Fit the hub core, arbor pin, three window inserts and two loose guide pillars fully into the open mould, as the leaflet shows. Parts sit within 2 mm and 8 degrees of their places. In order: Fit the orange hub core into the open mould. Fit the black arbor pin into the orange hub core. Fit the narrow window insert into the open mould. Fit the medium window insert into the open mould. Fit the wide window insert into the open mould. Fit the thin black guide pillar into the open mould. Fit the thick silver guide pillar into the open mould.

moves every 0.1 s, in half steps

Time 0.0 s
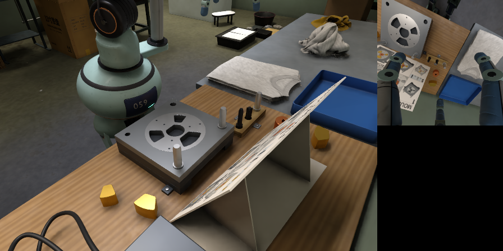C539 R525541429500600499573500568142t500418647i571541647m429541647e444461455

Rt500501500i499500500m501500500
R505510497t500512500i490494500m510494500
R510526490500502500500
R525544481500506500500t500511499i491495499m509495499
R539562472500512500500t500507499i491495499m509495499
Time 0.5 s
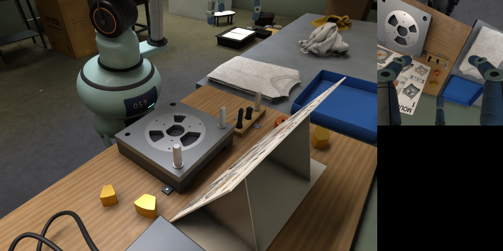C539 R529548426500600500575500566122t500431647i560534647m440534647e448461453

R550574468500518500500t500506500i490495500m510495500
R556580471500524500500t500505500i490494500m510494500
R558582478500532500500t500506500i489494500m511494500
R557582484498538498500t500507500i490494500m510494500
R557584484498546498500t500508500i490494500m510494500
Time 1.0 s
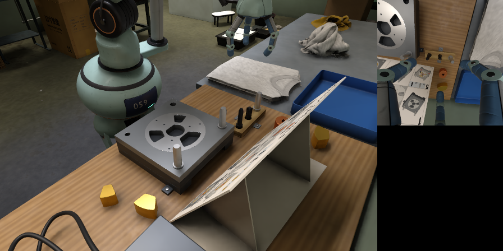C539 R544570420499600500591501542092t500441646i544526647m456526647e469467446

R556580486498550498500t500508500i496497500m504497500
R558582486500554500500t500509500i496497500m504497500
R560582487500554500500t500509500i496498500m504498500
R561582483498552498500t500509500
R560582481498548498500t500504500i493496499m507496499
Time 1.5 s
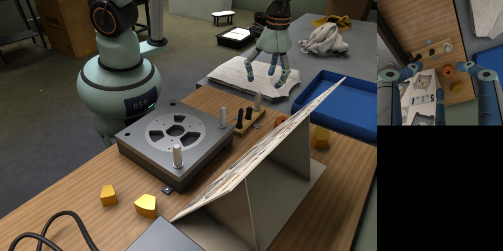C539 R559592415499600500600501495073t500455647i538522647m462522647e490479439

R559580476500542498500t500512498i483490496m517490496
R558578472500532498500t500504499i495497499m505497499
R553574465498524498500t500500501i505503501m495503501
R544566459498520498500t500496501
R530552466498514498500
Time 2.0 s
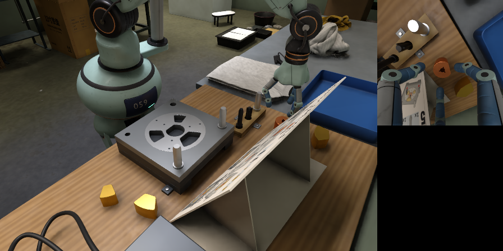C539 R573612406500600500595501469067t500458647i536521646m464521646e506497432

R515536479
R504518493500502500500
R498508498
R498502500
hold
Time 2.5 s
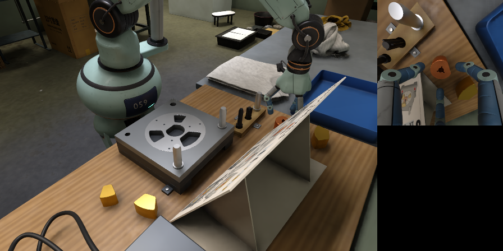C539 R574616405500600500594501467070t500457646i537522647m463522647e509501430

hold
R502512500
R502530500t500501500i499499500m501499500
R502538502500498500500t500505500i496497500m504498500
R500536500
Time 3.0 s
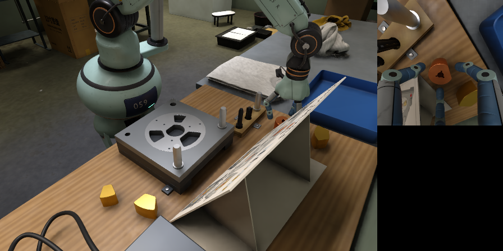C539 R574622405499600500595501468065t500460646i535520647m464521647e511504429

R500526500t500505500i496498500m504498500
Rt500505500i495498500m504497500
Rt500505500i495498500m504497500
Rt500505500i496498500m504497500
Rt500505500i496497500m504498500
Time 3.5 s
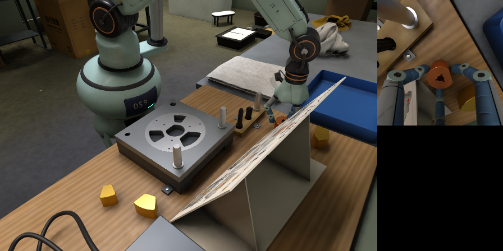C539 R574624405500600500595500468052t500467647i529517647m469517647e512506429

Rt500505500i496497500m501500500
Rt500499500i496497500
Rt500499500i496498500
Ri496498500
Rt500501500i499500500
Rt500512496i487493494m515492495
Rt500522492i475486487m527485488
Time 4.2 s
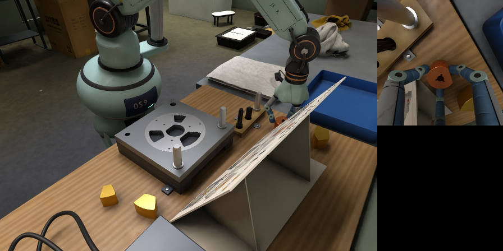C539 R574624405500600500595500468047t500468647i524514647m470517647e512506429

Rt500528487i468481479m534480481
R500500500t500526488i468482480
hold
R500486500500492500500
R500466502500480500500
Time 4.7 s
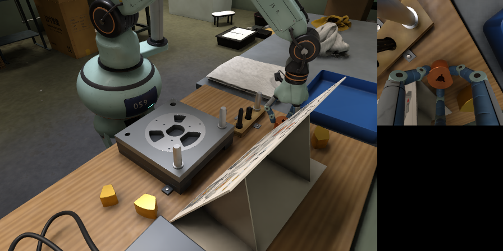C539 R574624405499600500595501470044t500470646i523513646m472517646e512506429

R497448503500458498500
R492438508500432498500
R490444510500418500500
R492456510500412500500
R490466510500410500500
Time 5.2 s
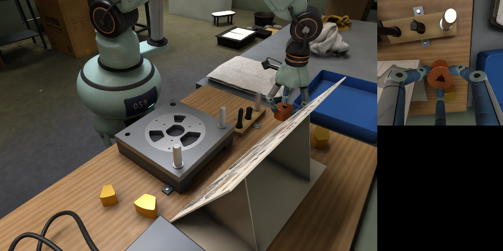C539 R572611407500600500595500531044t500470646i523513646m472517646e506497431

R487468511500412500500
R485470513500414500500
R485470513500412500500
R479470514500412500500
R472468514500412500500
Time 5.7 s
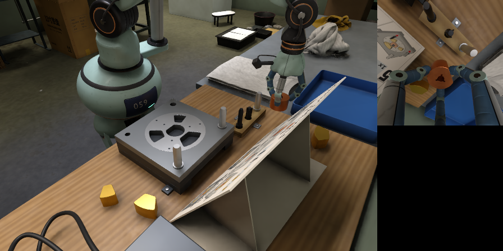C539 R568604410500600500542500591044t500470646i523513646m472517646e501490434

R455464519500424500500
R436460521500442500500
R416460516500462500500
R404468507500484500500
R398476496
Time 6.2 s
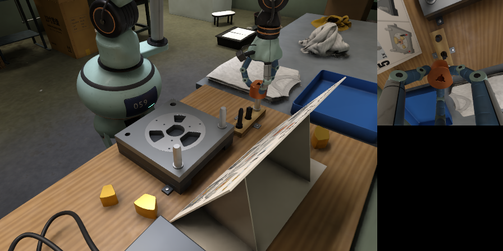C539 R550595414500600500496500600044t500470646i523513646m472517646e486477438

R399484484
R399490473
R403494466
R406496461
R408498455
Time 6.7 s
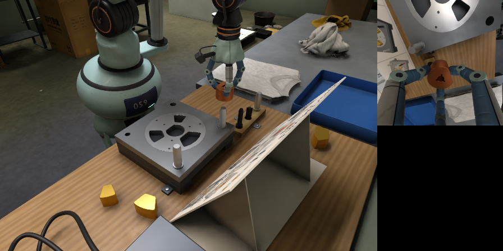C539 R523593407501600500496500600044t500470646i523513646m472517646e470469439

R409500451
R411502447
R412504444
R415508442
R420514447
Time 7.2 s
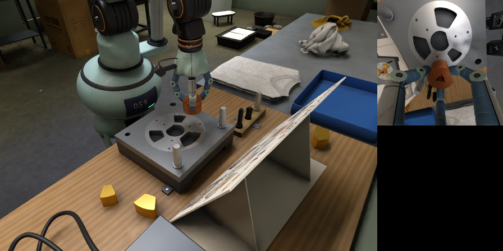C539 R498595393500600500496500600044t500470646i523513646m472517646e462467437

R430520454
R450524468
R475524484
R493514494
R500504500
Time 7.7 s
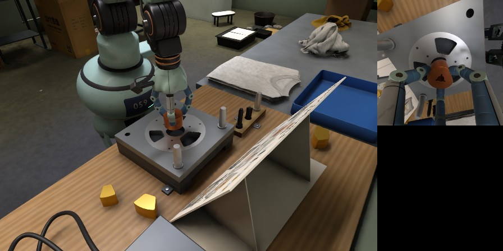C539 R487601386500600500496500600044t500470646i523513646m472517646e462469431

hold
hold
R500498500
R504510501
R506522501500498500500
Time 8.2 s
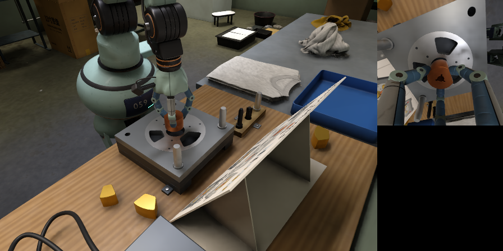C539 R488603386500600500496500600044t500470646i523513646m472517646e462469430

R504522501
R500518500
R500514502
R500512502
R500506500
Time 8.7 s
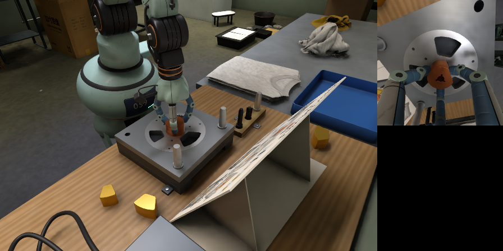C539 R488608386500600500495500600044t500470646i523514646m472517646e465472426

hold
hold
hold
R500504500
R500512500
R500516500
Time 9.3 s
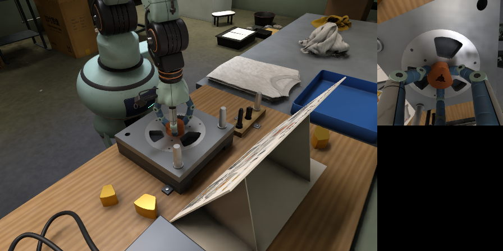C539 R488611386500600500495500600044t500470646i523514646m472517646e466473424

R500516500t500519492i475487487m525484488
Rt500507498i491495497m509494497
R500500500t500499500i501500500m499500500
Rt500497500i503501500m498501500
Rt500495500i504502500m496502500
Rt500489500i512506500m492504500
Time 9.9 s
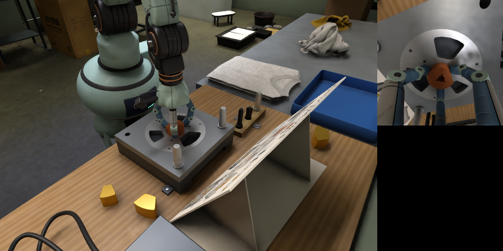C539 R488612386500600500495500600050t500467646i526515646m469519646e467474423

Ri511506500m492504500
Rt500494500i508504500m496501500
R500496500t500497500i504503500m498501500
R500482500
R502466500t500505500i495497500m505497500
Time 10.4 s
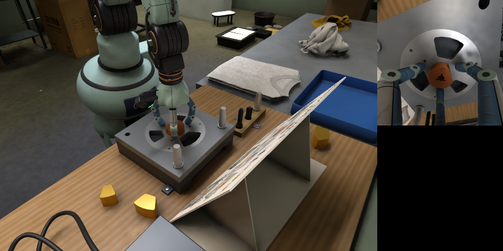C539 R488610386500600500495500600070t500457646i537521646m463522646e466473424

R505450503t500511500i490494500m510494500
R511440507500502500500t500511500i490494500m510494500
R531436515500504500500t500511500i490494500m510494500
R555442529500504500500t500510500i490494500m510494500
R573458539502506500500t500501500i497498499m503498499
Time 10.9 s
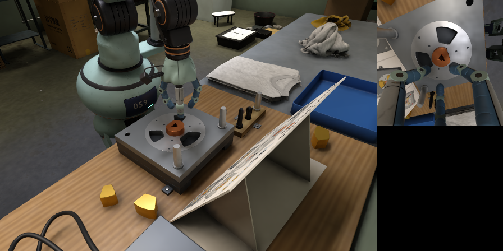C539 R495595389500600499498501600040t500472646i524514646m475514647e461467436

R585472543502508500500t500510497i486492495m514492495
R588486544500510500500t500503500i497498500m503498500
R592492547500514498500t500502501
R592498547502516498500i502501502m498501502
R590504547502514498500t500509497i489494495m511493495
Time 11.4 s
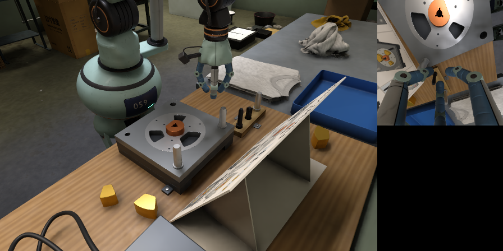C539 R519591402499600500509500600028t500476646i518510646m481511646e468468439

R590514547500514498500t500502501i501501501m500500501
R590520547500514498500t500505499i494497498m506497498
R584532545500510498500t500496502i506504503m494504503
R577544540500508498500
R560560532502506500500
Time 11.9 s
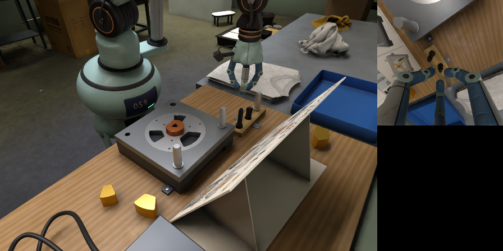C539 R542598414500600499519501598024t500479646i517510646m483510646e484475438

R541566519502504498500
R521554509500502498500
R505536503
R500518502
hold
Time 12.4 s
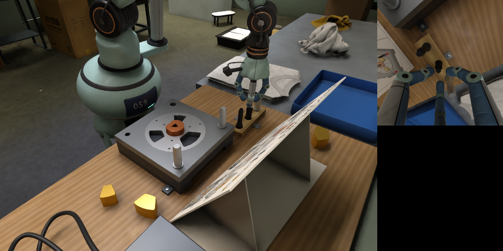C539 R548610417500600500521500598028t500478647i519511647m481511647e493483436

hold
R501506496500538500500
R503510495500576500500
R503512495500590500500
R501510496500590500500
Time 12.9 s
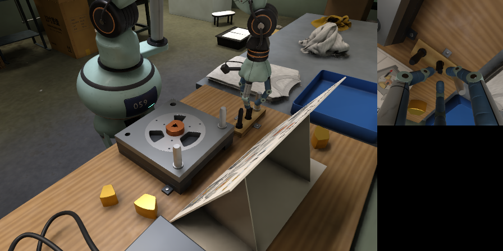C539 R548612416500600500561500579028t500478647i519511647m481511647e494484435

R500514498500582500500
R500518500500572500500t500505500i496497500m504497500
R500526500500544500500
R500530500t500505500i496497500m505497500
R500520500t500505500i495497500m505497500
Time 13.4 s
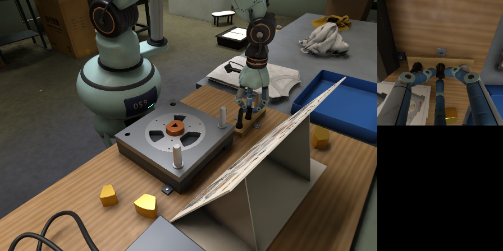C539 R548618416500600500592500540019t500483647i515509647m485509647e497487434

R500506500t500505500i495498500m505497500
Rt500505500i495497500m505497500
R500500500t500505500i495497500m505497500
Rt500504498i494496497m506497497
Rt500514492i482490488m518490488
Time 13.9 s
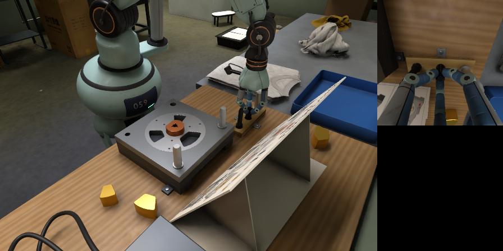C539 R548618415500600500592500540009t500488647i511506648m489506648e498487433

Rt500522485i472484476m529484476
Rt500525483i469483473m531482473
Rt500524484
Rt500523485i470483475m530483474
R500496500
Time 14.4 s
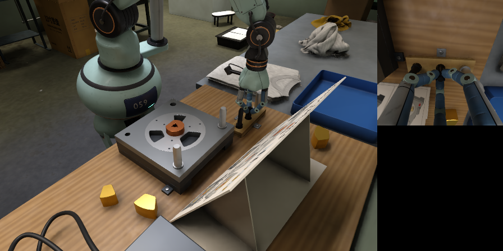C539 R548618415500600500592500540006t500490646i510506646m490505646e498487433

R500482500
R498464500
R492448500500502500500
R480440500500506500500
R453444491500514500500
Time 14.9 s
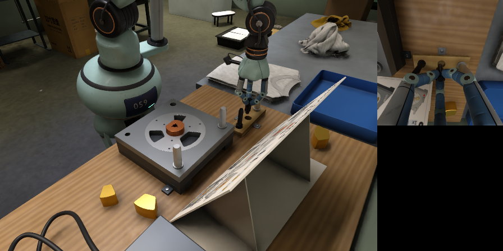C539 R546608415500600500592500538006t500490646i510505646m490505646e491481436

R424456483500522500500
R408468471500532500500
R402474462500544502500
R401478455502556502500
R402478452502566502500
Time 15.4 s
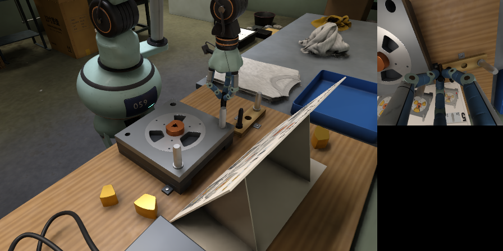C539 R522599407501600500600499504006t500490646i510505646m490505646e473471437

R407474448500566502500
R409470447500562502500i469484474
R410464445500552502500
R414460444500542502500
R423462448500530502500
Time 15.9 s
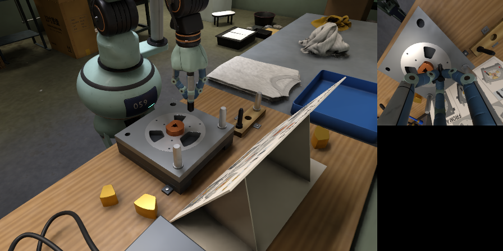C539 R497590393501600501588500453006t500490646i510506646m490505646e459465440

R440470456500520502500
R461490471
R483508486
R495512495
hold
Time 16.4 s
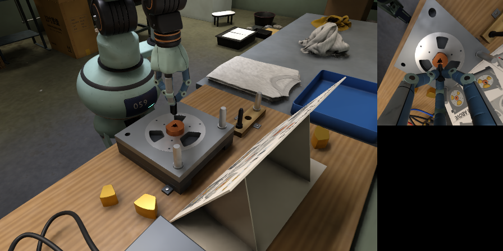C539 R488588387500600500584500446006t500490646i510506646m490505646e456465440

hold
hold
R500514498500502500500
R498530498
R498538498
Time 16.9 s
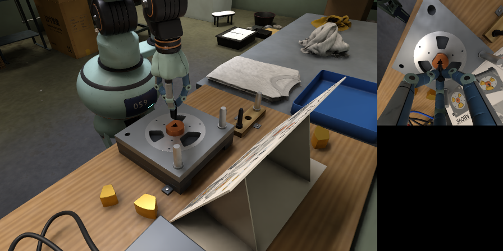C539 R488593386500600501583500445006t500490646i510506646m490505646e458466437

R500534498
R500528500
R500522500
R500518502
R500516500
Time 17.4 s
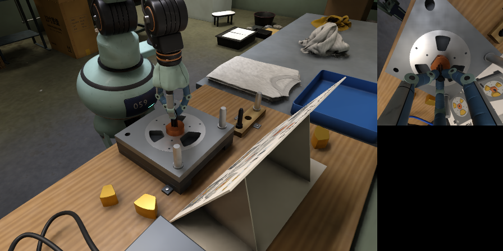C539 R488599386500600500583500445006t500490646i510506646m490505646e461468432

R500510500
hold
R500500500
hold
R500502500i469484474m531484473
R500510500
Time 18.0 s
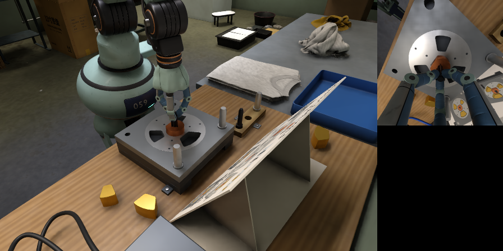C539 R488601386500600500583500445006t500490646i510506646m490505646e462469431

R500520500
R500524500
R500524500
R500520500
R500518500t500517490i475488482m525487482
